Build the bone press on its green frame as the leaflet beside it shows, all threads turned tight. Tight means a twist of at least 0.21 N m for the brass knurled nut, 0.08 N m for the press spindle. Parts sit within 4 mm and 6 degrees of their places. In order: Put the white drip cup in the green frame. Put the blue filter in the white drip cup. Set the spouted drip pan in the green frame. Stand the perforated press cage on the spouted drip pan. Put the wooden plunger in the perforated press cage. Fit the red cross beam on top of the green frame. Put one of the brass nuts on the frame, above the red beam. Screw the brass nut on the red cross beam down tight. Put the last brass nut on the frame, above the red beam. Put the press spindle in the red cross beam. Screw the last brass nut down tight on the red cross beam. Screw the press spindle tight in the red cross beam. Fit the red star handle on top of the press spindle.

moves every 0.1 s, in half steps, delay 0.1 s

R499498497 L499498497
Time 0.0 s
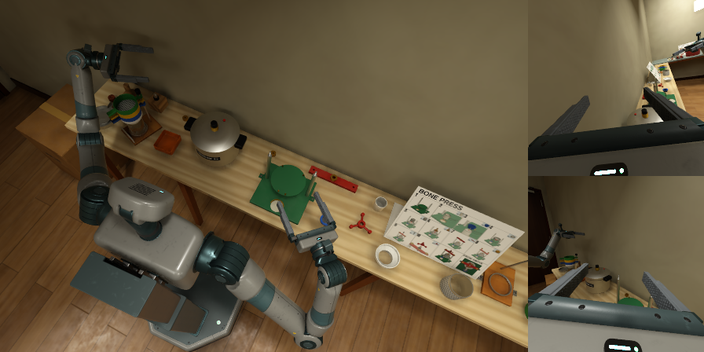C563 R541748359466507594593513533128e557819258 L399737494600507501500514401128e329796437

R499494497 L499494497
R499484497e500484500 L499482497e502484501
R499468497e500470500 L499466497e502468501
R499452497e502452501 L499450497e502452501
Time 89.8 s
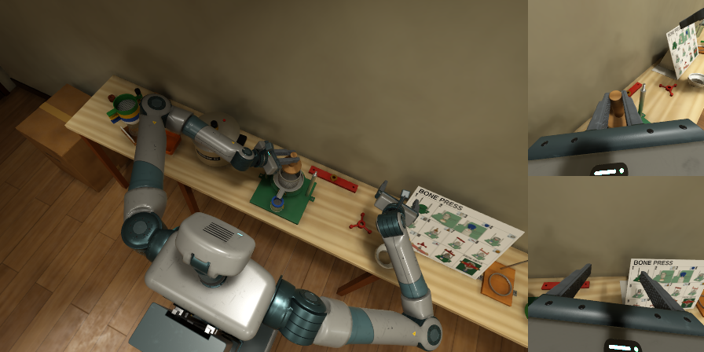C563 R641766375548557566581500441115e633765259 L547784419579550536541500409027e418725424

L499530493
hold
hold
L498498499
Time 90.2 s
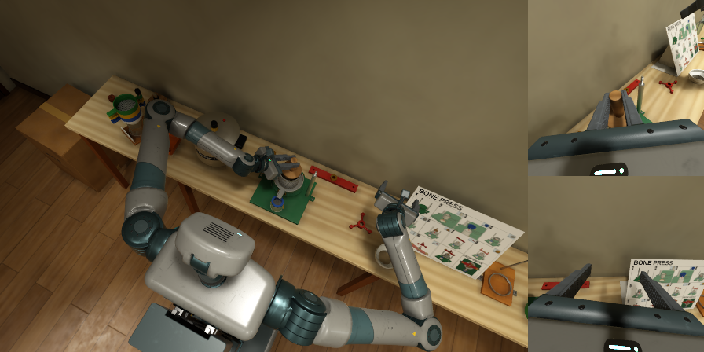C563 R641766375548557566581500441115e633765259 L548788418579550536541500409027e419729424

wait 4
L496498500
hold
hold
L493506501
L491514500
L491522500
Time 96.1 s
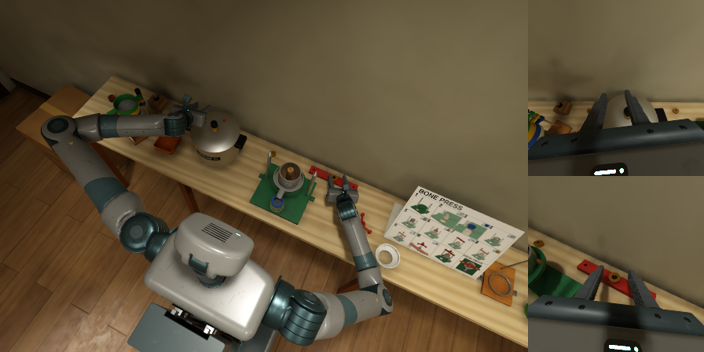C563 R602836426505550587600500495058e611795284 L449766469523558578596499472042e353716393

R502552528500500500500e488500539
R501542521
R500526513
hold
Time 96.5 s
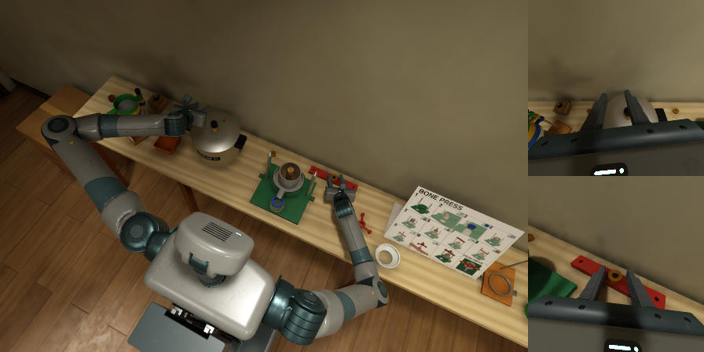C563 R602844431505550587600500495049e609796289 L449766469523558578596499472042e353716393

hold
R499500497500500500460
R499500497500500500460
R499500497500500500460
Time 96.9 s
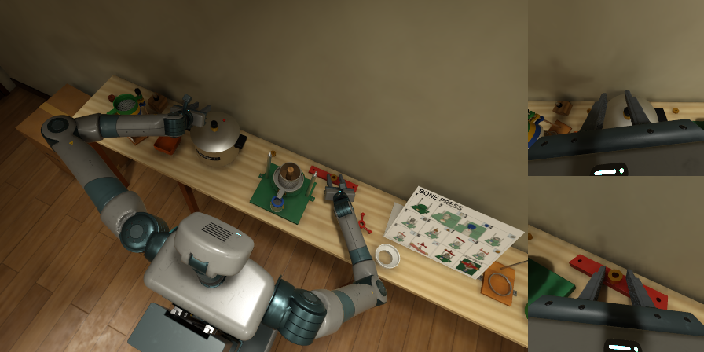C563 R602844431505550587600500495031e609796289 L449766469523558578596499472042e353716393

R501498498500500500490
R501498498500500500490
R501498498500500500490
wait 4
R501472498
R501446498
R500424500
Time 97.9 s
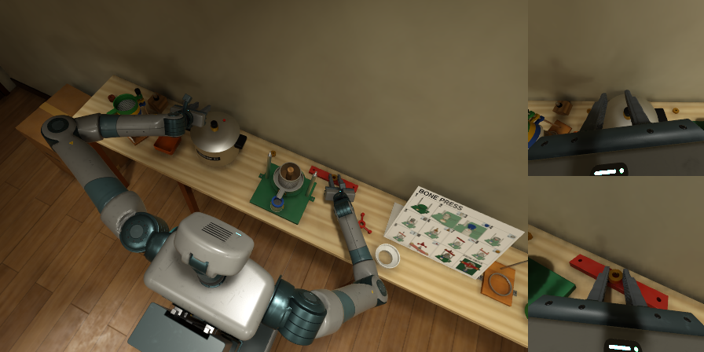C563 R603842431505550586600500495031e610794289 L449766469523558578596499472042e353716393

R499422497
R497444496
R499466497
hold
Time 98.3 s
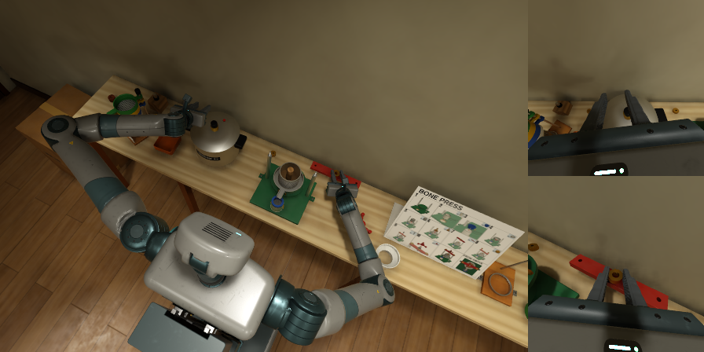C563 R602832431505550586600500495031e614790289 L449766469523558578596499472042e352716393

hold
hold
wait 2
R514470480500508500500e502504487 L511508496495492493500
R527442462500514500500e508502470 L524520496488482483503
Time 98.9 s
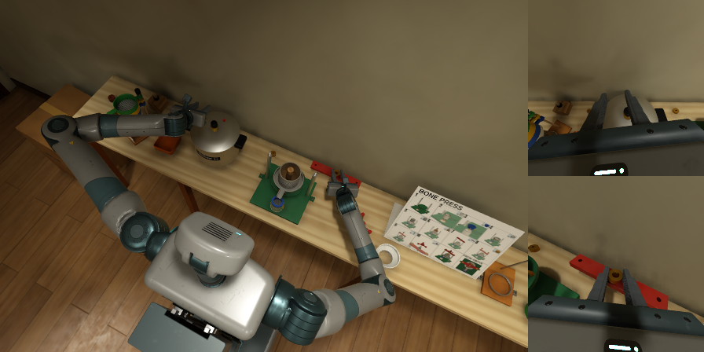C563 R603832431505550586600500495031e614791289 L449766469523558578596499472042e353716394

R548412439502522501500 L543534494480470472500
R559392424503528499500 L556544494473460464500
R569384413503532499500 L570554494466450455500
R570378412503534499500 L577562493462444450500e594508568
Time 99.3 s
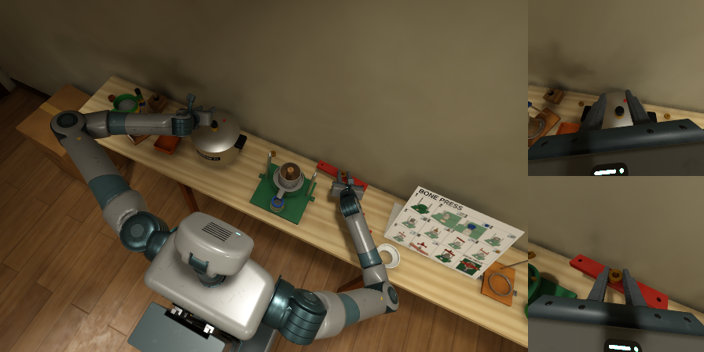C563 R610819422516551585598500482031e618789280 L456772468519563575598482490045e363716402

R569378409503534499500 L581564493461440448500e594514563
R569376409502534501500 L584566492461438448504e598518559
R570376407500534500500 L584566492460436449500e596530554
R570374407501536498500 L585566490462434450500e594534548
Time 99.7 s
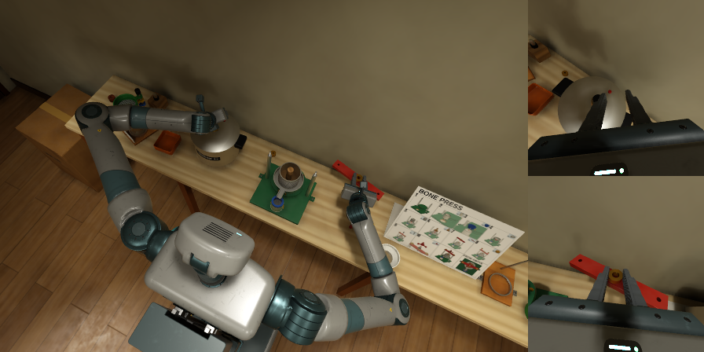C563 R621799407532550580593500463031e624783272 L470783468516574565585456529049e378719412

R569376405501536498500 L585566490461432452500e597542543
R569378405503536499500 L583568489462430455503
R569378405503534499500 L582566491462428459500
R567380408503534499500 L582566491463426462500
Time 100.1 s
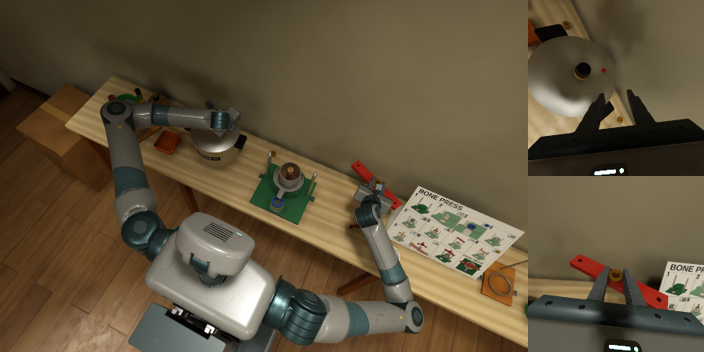C563 R633780392547550572584500446031e629773267 L484795467514583553552448568052e393726419

R559390415500532500500e526450493 L582566491464424465500
R550406429500526500500 L582566491465422467500
R533436451500518500500 L584566492468420471500
L585566490468420473503
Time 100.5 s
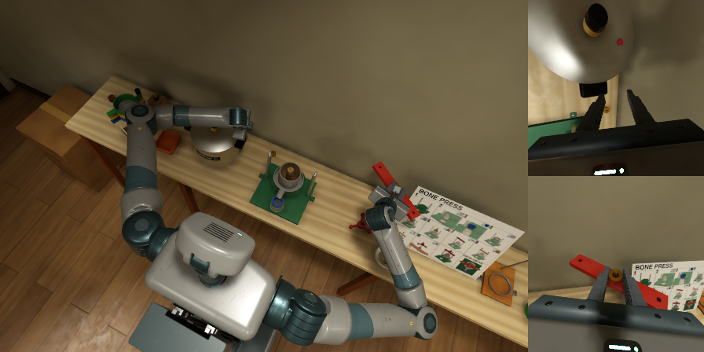C563 R642764379558551564574500433031e633765265 L498806466510591540507459591052e410735422

L583564489469418476500e612550503
R500492496 L582564491468418478500
L580562490469418481500
R496494498501500498500 L579562489469418482500
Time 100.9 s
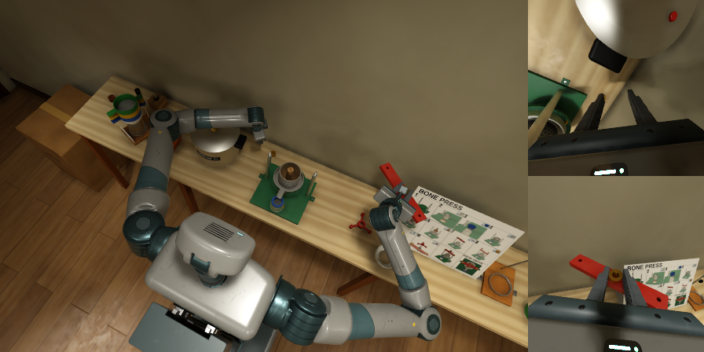C563 R644761377560550562572500430031e634765265 L512817465507596527460478589055e428743422

R496494498 L574562489471424486500
L564564491475434488500
L549568495482450491500
L531570495487466494500
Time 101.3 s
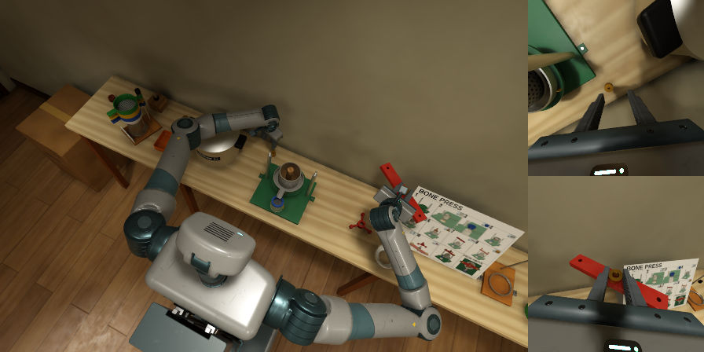C563 R644761377560550562572500430031e634765265 L524828464506599513425496566055e444751419

L514550498
L504528497499492497500
hold
hold
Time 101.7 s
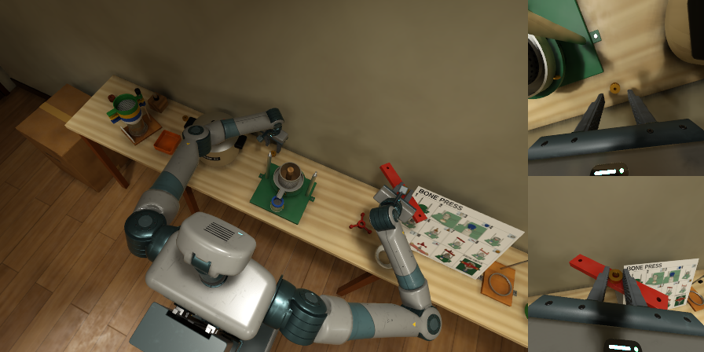C563 R644761377560550562572500430031e634765265 L528836463507599509418500558055e448755417

hold
L498498499
hold
hold
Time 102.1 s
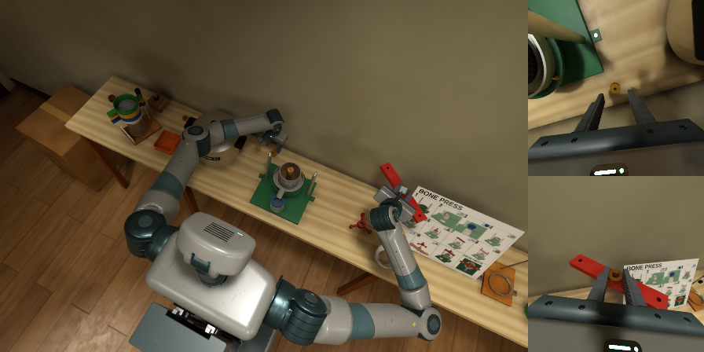C563 R644761377560550562572500430031e634765265 L528836463507599510418500558055e448755417

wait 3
R494494499
hold
R493494501
R494494499
hold
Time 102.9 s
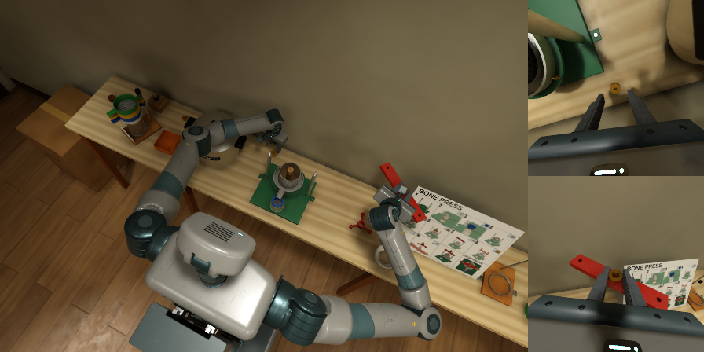C563 R644761377560550562572500430031e634765266 L528836464507599510418500558055e448755417

hold
hold
R496494498 L498520499
L502544501500500500497e526516488
L503560499
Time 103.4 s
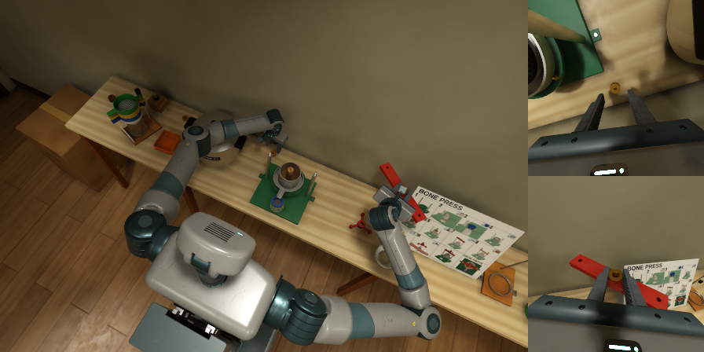C563 R644761377560550562572500430031e634765266 L528838464507599510418500558055e449756416

L502560501501500498494
L498552499
L496542500
L496528498
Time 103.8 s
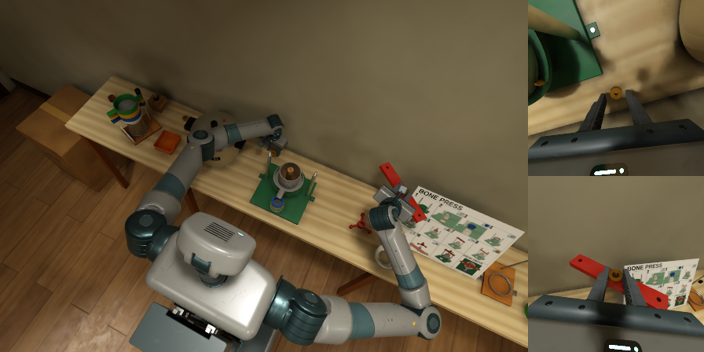C563 R644761377560550562572500430031e634765266 L529848464507599510418500558046e452760414

L496512498500500500500
hold
L498498499500500500460
L498498499500500500460
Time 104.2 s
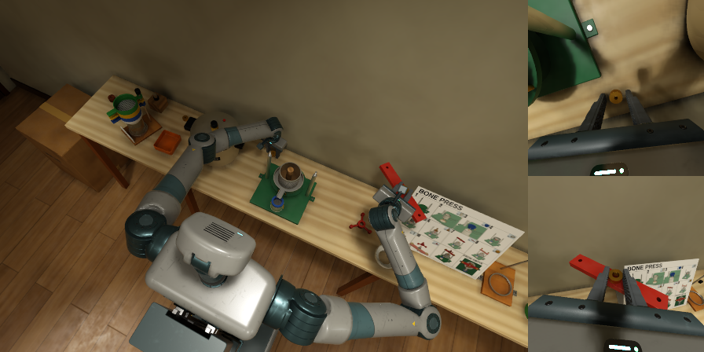C563 R644761377560550562572500430031e634765266 L528850464507599510418500558044e453761413

L498498499500500500471
hold
hold
hold
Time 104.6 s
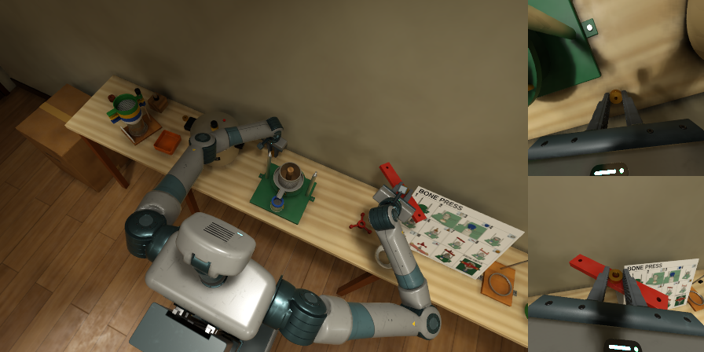C563 R644761377560550562572500430031e634765266 L529850464507599510418500558027e453761413

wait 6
L497498496
hold
hold
hold
L496472498
L496448498
L496426498
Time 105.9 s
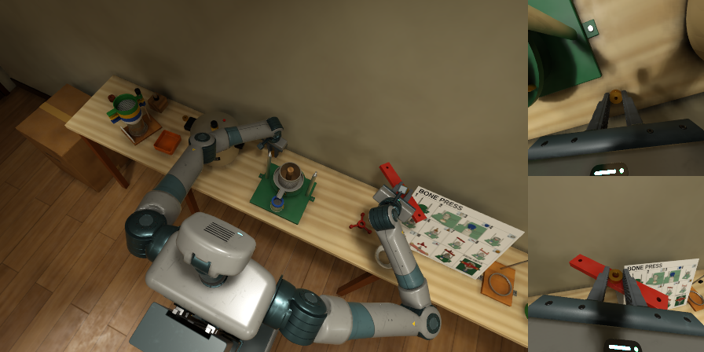C563 R644761377560550562572500430031e634765266 L529847464507599510418500558027e452760414

L496428498
L495448497
hold
hold
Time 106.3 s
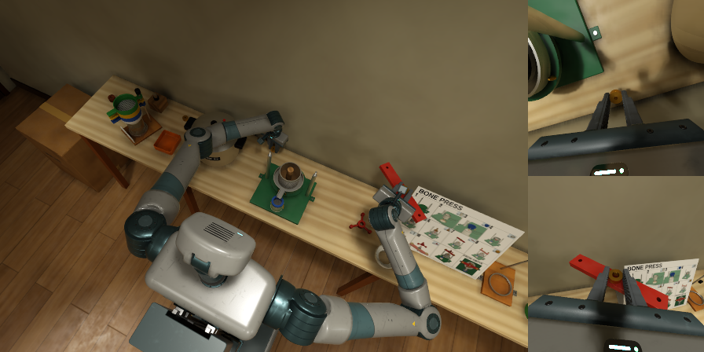C563 R644761377560550562572500430031e634765266 L528838464507599510418500558027e450756416

L498494499
hold
hold
hold
R463498511500494500500 L483480494500512500500
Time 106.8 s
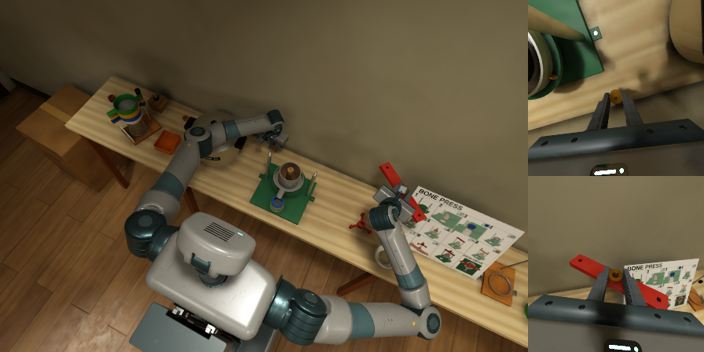C563 R644761377560550562572500430031e634765266 L528838464507599510418500558027e450756416

R429502528497486501500 L468458489499526502500e463478513
R389506546496478503500 L443434481499544502500e432462525
R362508555496472503500 L424418474498560504500
R348510561496470503500 L405404467497574505500
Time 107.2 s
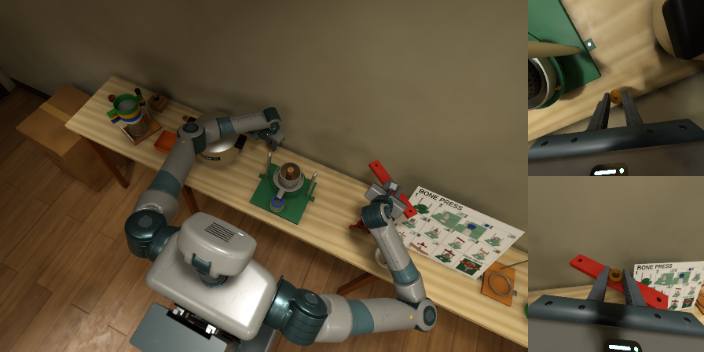C563 R630763384553552567578500438031e632768275 L522830462508599509432499573027e439751420

R342512563497468501500e462538601 L392394461496584507500
R345512567497468501500e455540605 L383388456496590507500
R344510569499466502500e450538602 L378392454496592505500
R345510567499468502500 L373396454494592504500
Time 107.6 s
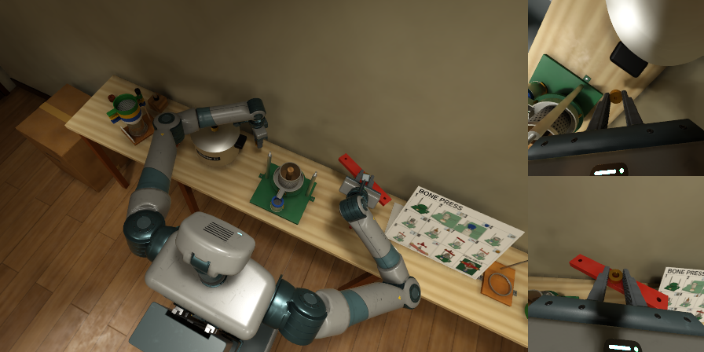C563 R604765395540554574588499453031e625774292 L504813455507600504474498597027e419741422

R341510565502468501500 L369400454495594502500
R340510560502468501500e442528592 L370402452495594502500
R340510558502466501500e438528586 L370402452496594500500
R341508556504466500500e434528581 L370402452496594500500
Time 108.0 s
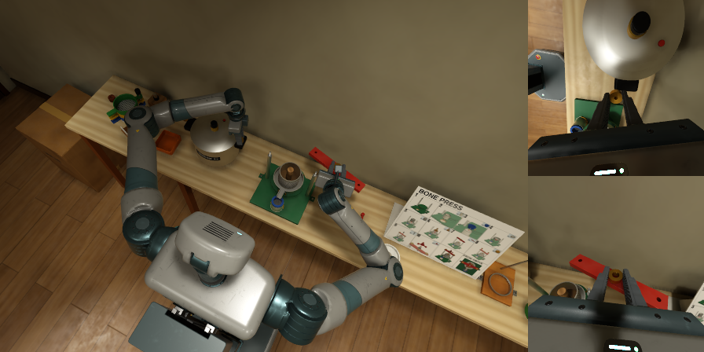C563 R578768406525554580595500470031e616779307 L483797448507600498526500596027e398733419

R343510557505466498500e432526576 L372400453496594500500
R345512558507468499500e430526570 L372398453496594500500
R355516556507470499500e433526559 L373398454495592497500
R389530541507478499500 L383402456495586497500
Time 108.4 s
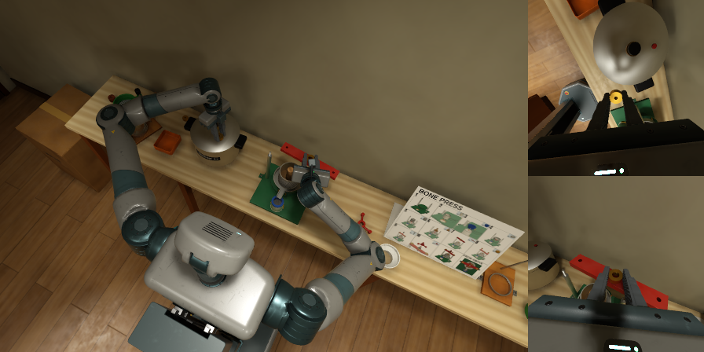C563 R553770416511552585599500488031e604783320 L462781441506600493571501570027e380725413

R428544525505484498500 L395412460495578496500
R464538509 L418428467497562496500
R489522499502496501500 L442444474496546498500
L466464483498528499500
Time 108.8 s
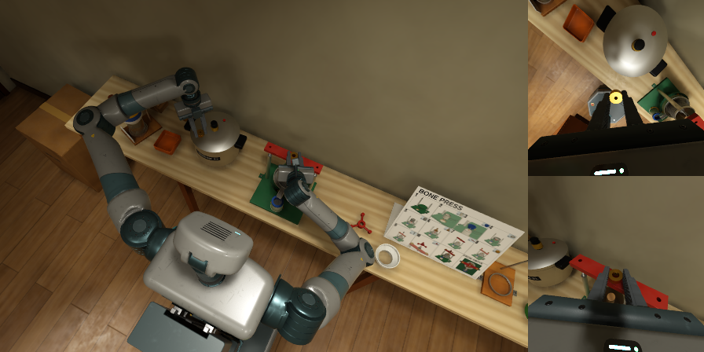C563 R543776419505550587600499495031e600787320 L447769436505599489592500538027e369721407

hold
hold
hold
hold
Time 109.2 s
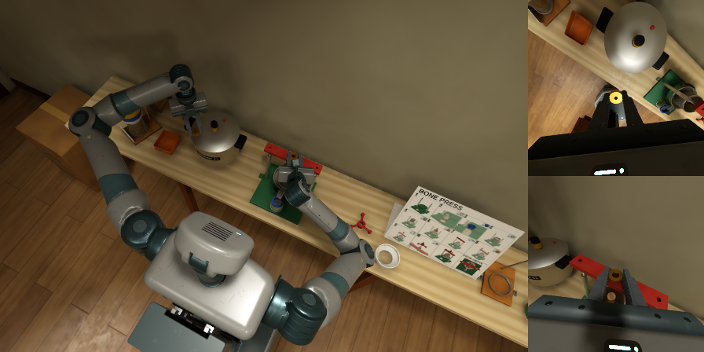C563 R544777419505550587600499495031e600787320 L445767435504599489595500533027e368720406

R502496496
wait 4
R503496495 L504498495
R505496494
hold
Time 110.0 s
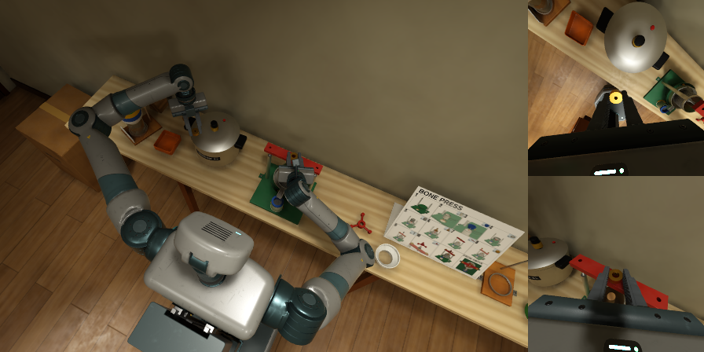C563 R544777419505550587600499495031e600787319 L445767435504599489595500533027e368720406

hold
hold
hold
R500506496
R500514496
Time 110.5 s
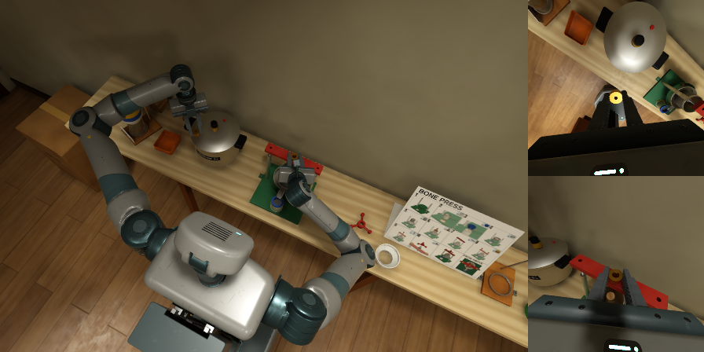C563 R544777419505550587600500495031e600787319 L445767435504599489595500533027e368720406

R501522494
R501522494
hold
hold
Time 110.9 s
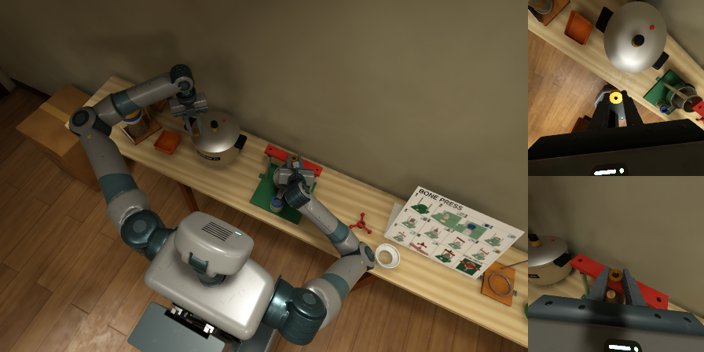C563 R544781419505550587600500495031e600789317 L445767435504599489595500533027e368720406

R499498497
hold
hold
hold
R502510496
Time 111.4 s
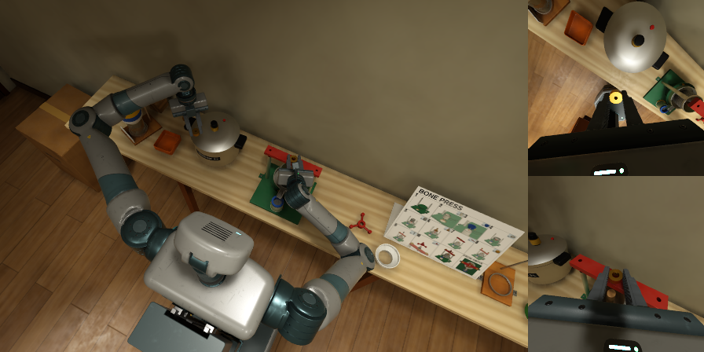C563 R544782419505550587600500495031e600789317 L445767435504599489595500533027e368720406

R502524496
R500534496
R500532496
R500520496
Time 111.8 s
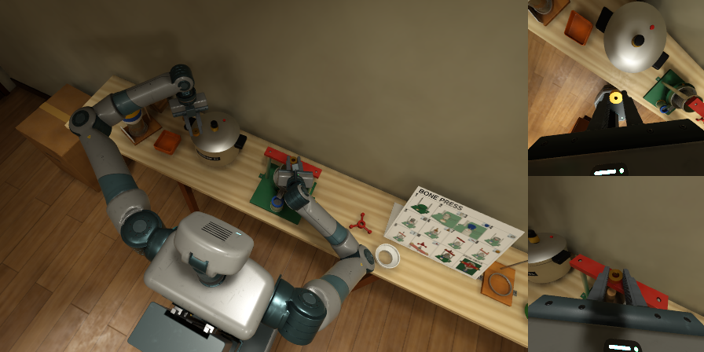C563 R544786419505550587600500495031e600792314 L445767435504599489595500533027e368720406

hold
R500502496
hold
hold
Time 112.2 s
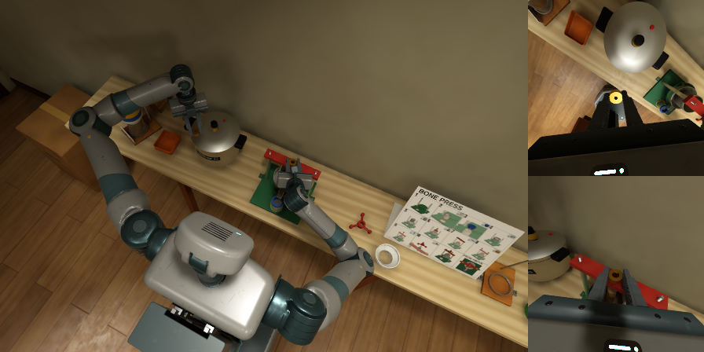C563 R544788419505550587600500495031e600792313 L445767435504599489595500533027e368720406

R501498498500500500522
hold
R502500496
hold
